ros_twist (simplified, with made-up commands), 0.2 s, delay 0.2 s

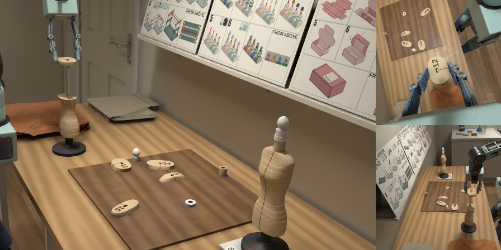R 332 248 327, -1 -35 -94, -100 2 0, 56. Base. Camera -115 -1189 634, 51 79 -33, 85 -52 7

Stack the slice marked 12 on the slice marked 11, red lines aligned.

twist: {linear: {x: 0.002, y: 0.000, z: -0.023}, angular: {x: 0.00, y: 0.00, z: 0.00}}
gripper: {position: 0.051}
cmd_vel: {linear: {x: 0.000, y: 0.000}, angular: {z: 0.00}}
